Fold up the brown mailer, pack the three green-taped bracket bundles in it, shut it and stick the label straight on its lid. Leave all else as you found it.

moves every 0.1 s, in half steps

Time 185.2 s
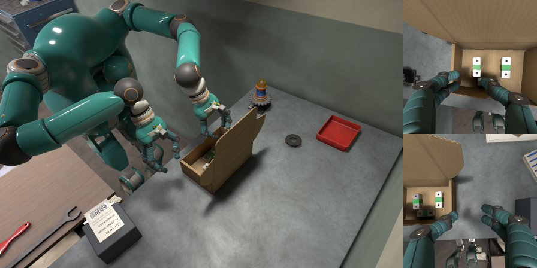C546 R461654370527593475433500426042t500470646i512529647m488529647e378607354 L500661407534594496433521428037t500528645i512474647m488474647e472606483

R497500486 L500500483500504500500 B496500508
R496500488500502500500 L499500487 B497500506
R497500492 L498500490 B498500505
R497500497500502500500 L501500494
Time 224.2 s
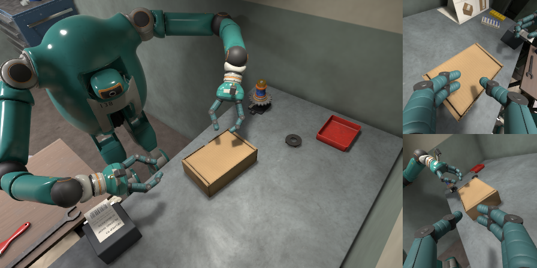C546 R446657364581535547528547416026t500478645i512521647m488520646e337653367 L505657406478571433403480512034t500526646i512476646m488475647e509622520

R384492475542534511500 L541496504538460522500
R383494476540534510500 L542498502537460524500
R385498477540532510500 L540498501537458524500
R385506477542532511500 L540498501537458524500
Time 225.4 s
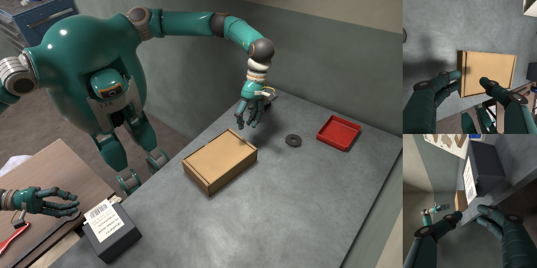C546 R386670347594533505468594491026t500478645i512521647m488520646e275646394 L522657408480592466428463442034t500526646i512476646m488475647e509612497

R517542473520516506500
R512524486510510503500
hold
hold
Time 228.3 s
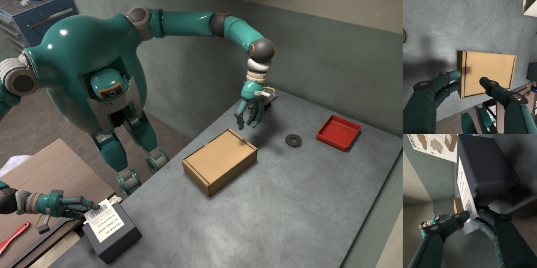C546 R401674345594534502466594500000t500491645i512507647m488507646e284647385 L522657408480592466427463442034t500526646i512476646m488475647e509612497

Ri500492497m500494498
R497494501m500495498
R496488503
R495480504
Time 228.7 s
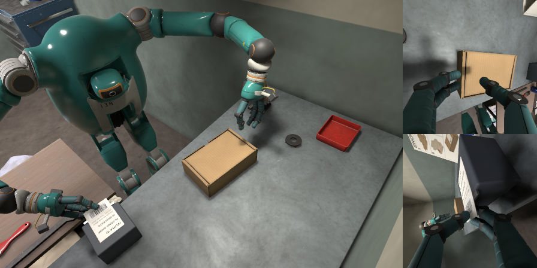C546 R401673346594534502466594500000t500493645i512506647m488506646e284646384 L522657408480592466427463442034t500526646i512476646m488475647e509612497

R492472507
R492462511
R496460516t500504498i500490495m500496498
R516458522t500503499i500492497m500497499
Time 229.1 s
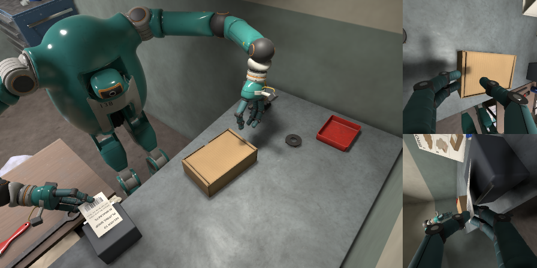C546 R400665348594534501466594500000t500493644i512506647m488507646e281640384 L522657408480592466427463442034t500526646i512476646m488475647e509612497

R538460527i500493497
R564466537
R579470542i500495497m500495498
R576478540499502502500e552452446
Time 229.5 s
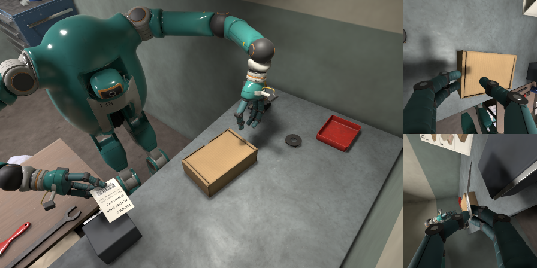C546 R413658355594534502466594500000t500493645i512505647m488507646e287629375 L522657408480592466427463442034t500526646i512476646m488475647e509612497

R567488536t500505498i500494497m500494498e551484459
R569494537t500504499m500496498e556544476
R579496540i500494498e569596489
R588498543500502500500e589610495
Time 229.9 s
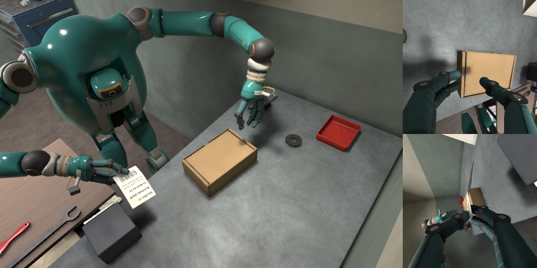C546 R426656363594534501466594499000t500493645i512505647m488507646e300636369 L522657408480592466427463442034t500526646i512476646m488475647e509612497

R592498544500504500500e600596499
R594498545
R593498547
R591500546500502500500
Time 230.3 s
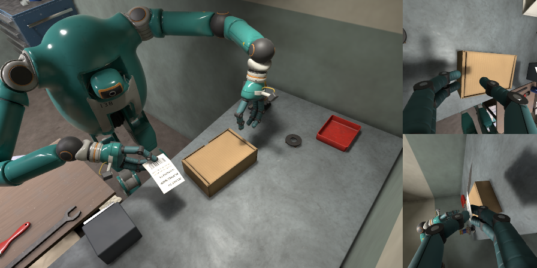C546 R449655374594534500466594500000t500493645i512505647m488507646e323654369 L522657408480592466427463442034t500526646i512476646m488475647e509612497

R591500546
R590502548
R585504545500502500500e595522521
R579510540
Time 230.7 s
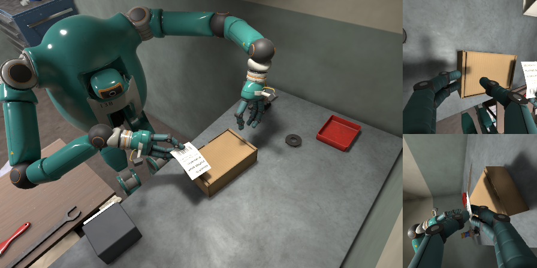C546 R467656383594534499466594501000t500493645i512505647m488507646e346662373 L522657408480592466427463442034t500526646i512476646m488475647e509612497

R572514536
R565514535
R556514530500502500500
R544512524
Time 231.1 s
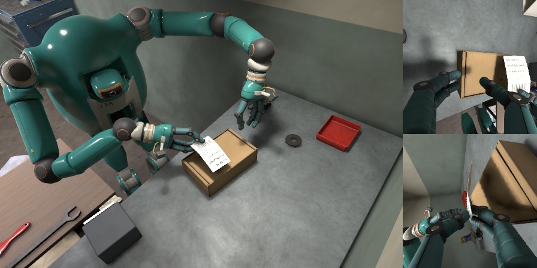C546 R484659391594534498466594501000t500493645i512505647m488507646e361665380 L522657408480592466427463442034t500526646i512476646m488475647e509612497

R526506514
R512502504
hold
hold
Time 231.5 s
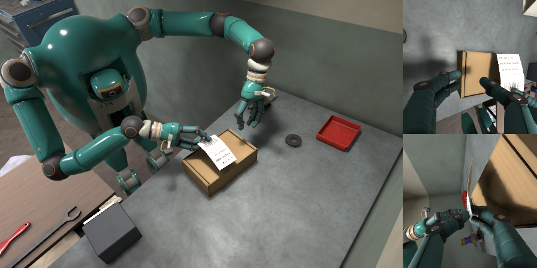C546 R488660393594534498466594501000t500493645i512505647m488507646e364665382 L522657408480592466427463442034t500526646i512476646m488475647e509612497

hold
R501502498511502497500
R501504498524506493500
R498510499530508491500
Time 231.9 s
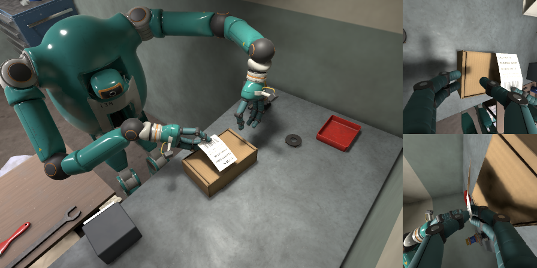C546 R488661393595531499469594513000t500493645i512505647m488507646e364667384 L522657408480592466427463442034t500526646i512476646m488475647e509612497

R497512501529506493500
R495516504518504496500
R494518506
R494512506501500498500
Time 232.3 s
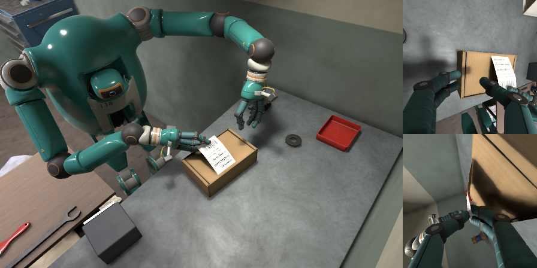C546 R487664394596529499472593524000t500493645i512505647m488507646e361672388 L522657408480592466427463442034t500526646i512476646m488475647e509612497

R498506504
R499502502
hold
hold
hold
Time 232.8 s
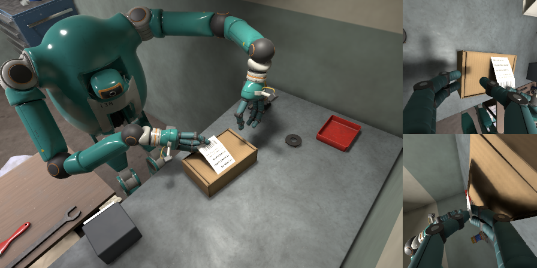C546 R486664394596528500473593524000t500493645i512505647m488507646e361673389 L522657408480592466427463442034t500526646i512476646m488475647e509612497

L483502482501500503500
R501500498 L465506459501502507500
L449508439500504509500
R502500496 L439508427500504509500
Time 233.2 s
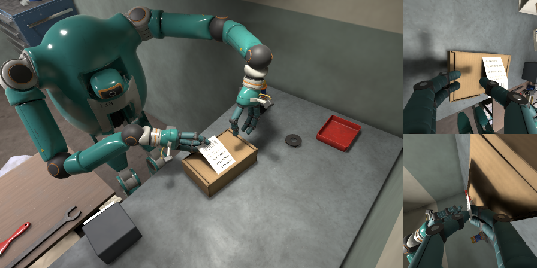C546 R486665394596528500473593524000t500493645i512505647m488507646e361673389 L516658400475591467428460443034t500526646i512476646m488475647e508613490

L433508421502502510500
L435508422501502512500
L441508432500504509500
L452508445501502507500
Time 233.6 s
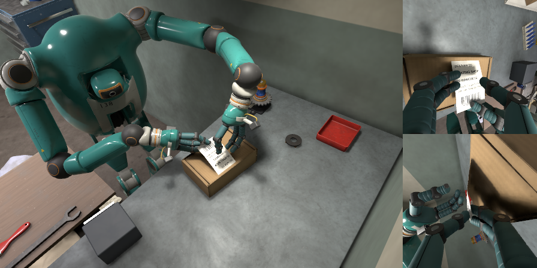C546 R487664394596528500473593524000t500493645i512505647m488507646e361673389 L503660385468589468430455444034t500526646i512476646m488475647e501615474

L472506467500500504500
L490504485
L497512496
L500524500
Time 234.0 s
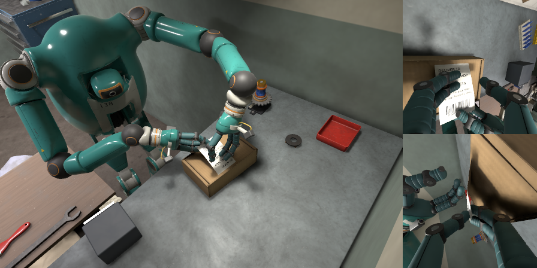C546 R487664394596528500473593524000t500493645i512505647m488507646e361672389 L498661379466588468431453445034t500526646i512476646m488475647e498616469

R503500495 L500528500
R506500492 L500524500
R507498490e506490489 L500522500
R506500492e503490490 L502522501
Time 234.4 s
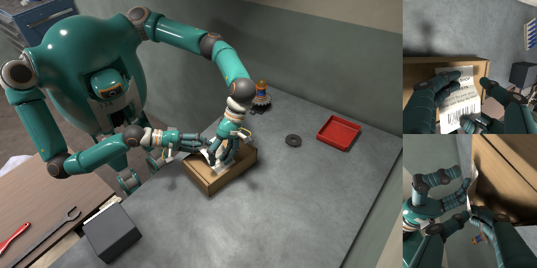C546 R488664393596528500473593524000t500493645i512505647m488507646e362671388 L498666379466588468431453445034t500526646i512476646m488475647e498619470

R506500494 L502520501
Ri500493496 L500516500
L498514499i500499501
Rt500503498i500494497m500498499 L498514499
